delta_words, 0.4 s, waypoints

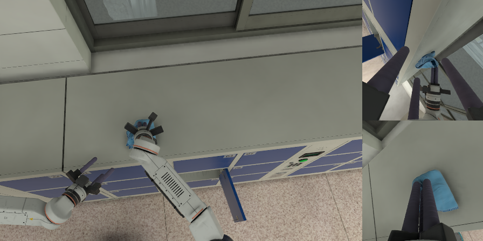R -166 1073 411, -17 72 67, 93 -11 36, 9. L -320 1108 238, 44 52 73, -61 -42 67, 81. Camera 2153, 0 93 37, 100 0 0

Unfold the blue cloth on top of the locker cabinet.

R right 4 up 12 tipleft 6 close 4 L right 0
